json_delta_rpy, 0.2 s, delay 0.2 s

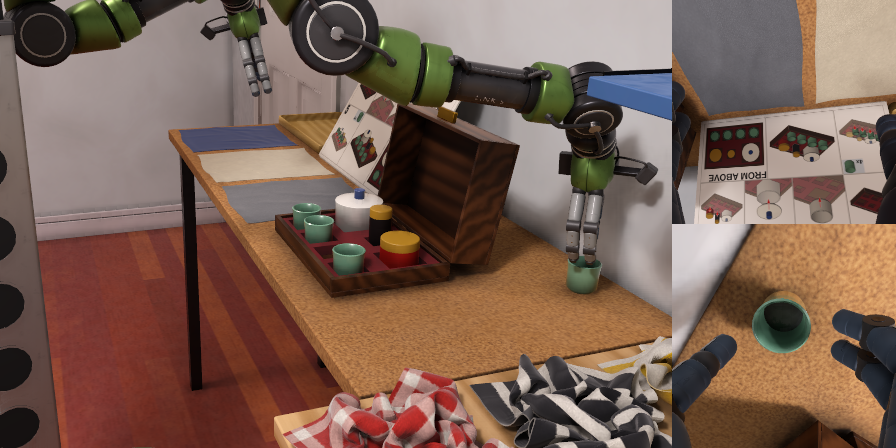R 622 -463 858, 7 -4 -100, -89 -46 -4, 66, tips 0 -42 145, 12 41 147, -12 41 147. L 470 217 998, 22 -13 -97, 50 87 0, 126, tips 0 75 145, 12 -74 147, -12 -74 147. Base. Camera -286 -1079 1263, 55 75 -35, 81 -58 3

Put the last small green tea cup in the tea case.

{"right": {"position": {"x": 1.2, "y": 1.3, "z": -6.5}, "rotation": {"roll": -0.2, "pitch": 0.2, "yaw": -0.3}, "grip": 0.53}}
